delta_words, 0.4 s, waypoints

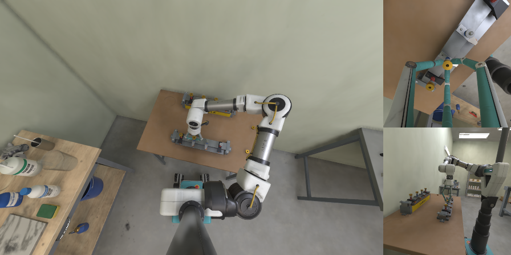R 14 920 339, 0 100 0, -13 0 -99, 21, tips 0 -16 199, 16 8 199, -14 8 199. Base. Camera 1025, 0 91 41, 100 0 0

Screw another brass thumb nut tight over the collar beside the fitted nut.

R up 1 cw 63 close 15t500515495i478488491m519489492 B500500500
